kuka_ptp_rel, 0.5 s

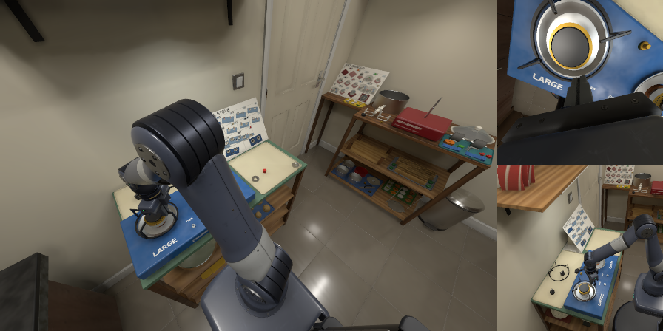R joints -19 30 93 0 57 -26, 457 137 153, -1 0 -100, 71 -70 0, 4. Torso joints 521. Base. Camera 3 102 729, 54 -46 -71, -64 -76 0

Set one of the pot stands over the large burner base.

PTP_REL {A1 0.05, A2 1.17, A3 0.72, A4 0.00, A5 -1.89, A6 -0.04}
GRIP(0.0)
